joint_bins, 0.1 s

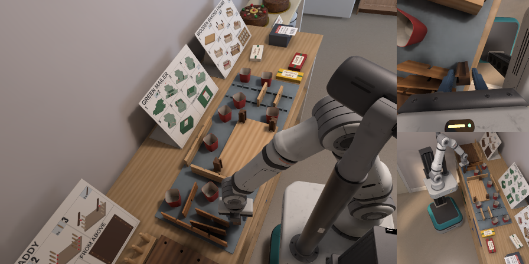R joints -101 18 130 0 31 -85, -17 379 70, 0 0 -100, 11 -99 0, 41. Torso joints 512. Base. Camera -346 291 1033, 56 26 -79, 23 -96 -15

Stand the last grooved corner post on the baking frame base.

128 128 128 128 128 128 94 128 128 128 128
